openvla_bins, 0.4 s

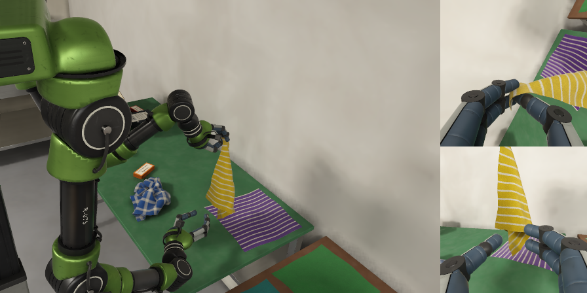R -69 234 1322, 53 -48 70, 85 34 -41, 29, tips 0 -24 146, 12 22 146, -12 23 146. L 11 -25 1320, 63 11 77, -24 97 6, 0, tips 0 4 144, 12 -1 145, -12 -1 147. Base. Camera 1071, 9 -85 -52

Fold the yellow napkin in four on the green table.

128 128 128 128 128 128 61 128 128 128 128 128 128 128 128 128 126 134 131 157 143 175 0 128 128 128 128 128 128 128 128 128 128 128 128
